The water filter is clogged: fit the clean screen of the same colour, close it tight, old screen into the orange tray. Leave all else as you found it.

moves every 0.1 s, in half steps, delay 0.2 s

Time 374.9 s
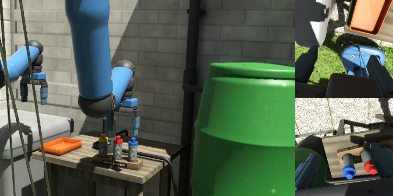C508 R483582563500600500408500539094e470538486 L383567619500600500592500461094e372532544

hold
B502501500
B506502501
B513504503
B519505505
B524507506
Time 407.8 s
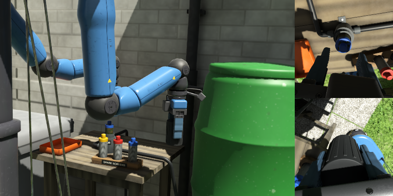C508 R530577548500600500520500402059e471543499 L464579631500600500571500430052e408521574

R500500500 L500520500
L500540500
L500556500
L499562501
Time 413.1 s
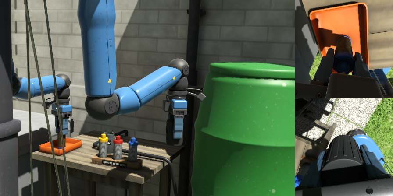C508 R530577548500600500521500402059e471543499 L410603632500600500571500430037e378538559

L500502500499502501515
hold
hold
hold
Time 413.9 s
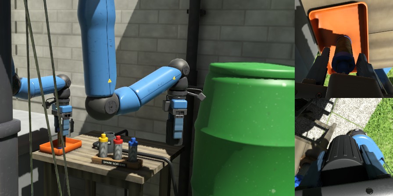C508 R530577548500600500521500402059e471543499 L410603632500600500571500429052e378538559

L501436499
L507414496
L527420484
L555448467
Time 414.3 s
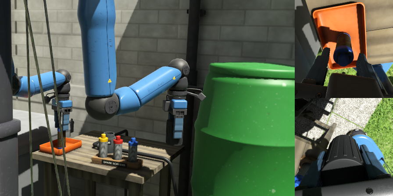C508 R530577548500600500521500402059e471543499 L410595632500600500571500429052e378538558

L579476454
L589492450
L590500448
L587502448
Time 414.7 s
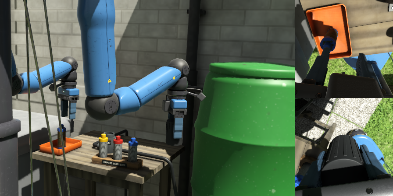C508 R530577548500600500521500402059e471543499 L419583627500600500571500429052e381538557

L589502450
L589502450
L587502448
L589500450
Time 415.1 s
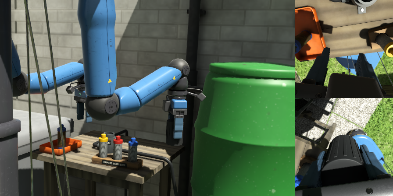C508 R530577548500600500521500402059e471543499 L441583614499600500571501429052e388537556

L589500450
L589500450
L587502448
L587502448
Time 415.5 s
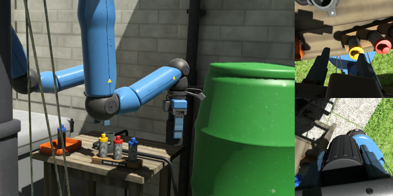C508 R530577548500600500521500402059e471543499 L459583604499600500571501429052e397534555

L587500448
L586500450
L572500458
L549500473
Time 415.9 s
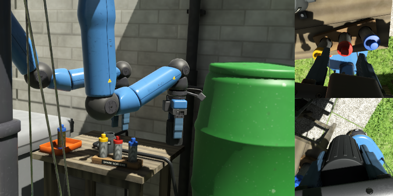C508 R530577548500600500521500402059e471543499 L481584591499600500571501429052e410529555

L527500484
hold
hold
L499498501
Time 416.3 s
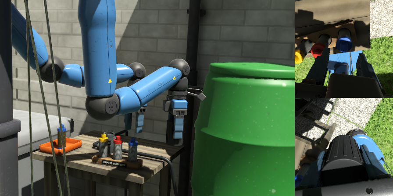C508 R530577548500600500521500402059e471543499 L493584584499600500571501429052e419523554

hold
L500512500
L500532500
L499550501
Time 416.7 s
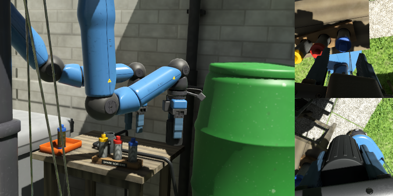C508 R530577548500600500521500402059e471543499 L493584584500600500571500429052e419523554

L499562501499498499500
L499560501
L500546503
L501528501
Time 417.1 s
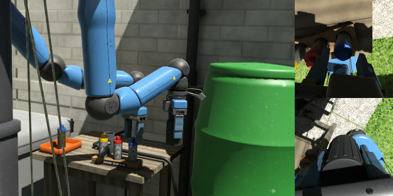C508 R530577548500600500521500402059e471543499 L493593584500600500571500429052e420522555

L500512500
hold
hold
hold
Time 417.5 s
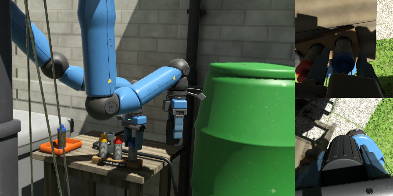C508 R530577548500600500521500402059e471543499 L493602585500600499571499430052e422520556

L500498500500500500460
L500498500500500500460
L500498500500500500460
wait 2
L499500499500500500460
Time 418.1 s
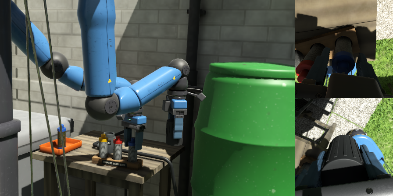C508 R530577548500600500521500402059e471543499 L493602585500600499571499430052e422520556

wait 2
L500500500
hold
L500486500
L500460500
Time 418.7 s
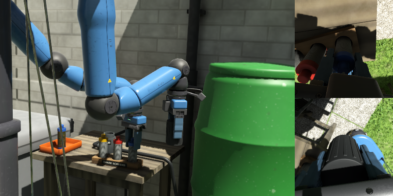C508 R530577548500600500521500402059e471543499 L493602585500600499571499430036e422520556

L500430500
L499408499
L496402510
L488412530
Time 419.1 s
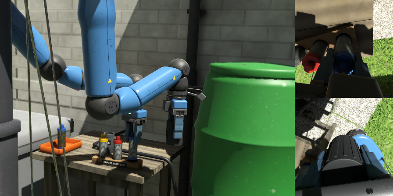C508 R530577548500600500521500402059e471543499 L493593585500600500571499430036e419522555

L477440555
L464474580
L451494592
L443500593
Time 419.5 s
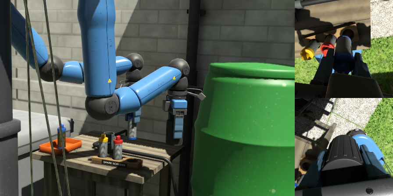C508 R530577548500600500521500402059e471543499 L491576589501600500571499430036e418523557

L439500588
L437498587
L439500585
L440502584
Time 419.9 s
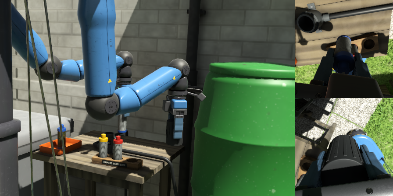C508 R530577548500600500521500402059e471543499 L478574612500600499571499430036e413523566

L453508568
L472520540
L487522516
L497510503
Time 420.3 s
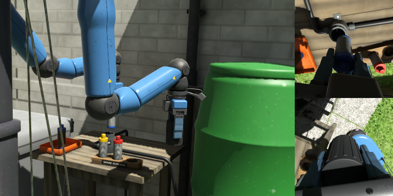C508 R530577548500600500521500402059e471543499 L465575629500600499571499430036e408521574

hold
hold
hold
L500512500
